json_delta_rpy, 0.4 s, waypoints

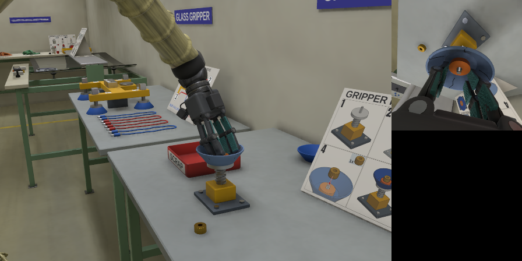R 787 -117 146, 29 -41 -87, 82 57 1, 43. Camera 585 -1044 458, 14 95 -27, 99 -15 -3

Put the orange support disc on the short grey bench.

{"arm": {"position": {"x": 1.7, "y": -4.1, "z": 52.1}, "rotation": {"roll": 0.0, "pitch": 0.0, "yaw": -3.0}, "grip": 0.33}}
